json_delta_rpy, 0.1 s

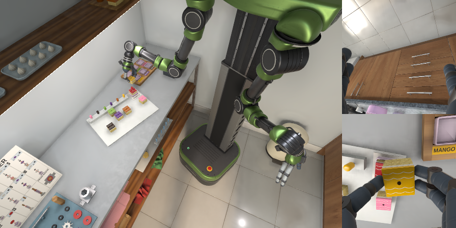R 324 -610 134, 1 1 -100, -95 -31 -1, 39, tips 0 -28 145, 12 28 146, -12 28 147. L 174 520 214, 21 37 -90, -97 16 -16, 126, tips 0 75 145, 12 -74 147, -12 -74 147. Base. Camera 773 397 1119, -37 -46 -81, -75 66 -3

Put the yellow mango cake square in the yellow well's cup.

{"right": {"position": {"x": -16.1, "y": -15.7, "z": -4.2}, "grip": 0.19}}
